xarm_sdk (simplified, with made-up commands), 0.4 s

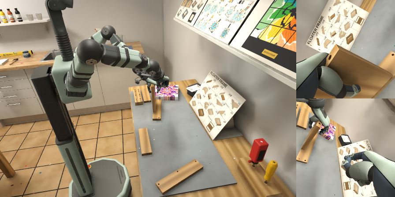R 500 -274 315, 0 0 -100, 82 57 0, 0, tips 28 65 80, 24 89 104, 5 34 54, -8 32 50. L 537 -39 179, 6 6 -100, -91 42 -3, 39, tips 13 -11 104, 17 -63 105, 3 -63 105, -11 -64 102. Base. Camera 168 -1097 816, 25 81 -53, 94 -33 -7
right.set_servo_cartesian([500.1, -273.6, 314.5, 179.9, 0.0, 125.0])
right.set_gripper_position(0)
right.move_thumb(27.7, 65.2, 79.5)
right.move_index(23.8, 89.2, 104.2)
right.move_middle(4.6, 33.9, 53.7)
right.move_ring(-8.0, 32.0, 49.7)
left.set_servo_cartesian([536.7, -38.6, 179.2, -178.4, 4.4, -114.8])
left.set_gripper_position(414)
left.move_thumb(13.3, -11.4, 103.9)
left.move_index(17.1, -63.2, 105.4)
left.move_middle(3.0, -63.2, 105.3)
left.move_ring(-10.9, -63.5, 102.2)
base.move(0.0, 0.0, 0.0)

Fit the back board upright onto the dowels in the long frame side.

right.set_servo_cartesian([500.3, -273.6, 314.4, 179.9, 0.0, 125.0])
right.move_thumb(27.8, 65.6, 79.6)
right.move_index(24.4, 92.0, 102.6)
right.move_middle(4.6, 34.0, 53.6)
right.move_ring(-8.0, 31.5, 49.7)
left.set_servo_cartesian([535.7, -37.5, 230.0, -178.5, 4.7, -114.8])
left.set_gripper_position(380)
left.move_thumb(12.6, -15.3, 104.9)
left.move_index(18.1, -63.2, 105.4)
left.move_middle(3.0, -62.7, 104.6)
left.move_ring(-10.8, -63.8, 102.2)
base.move(0.0, -0.1, 0.0)
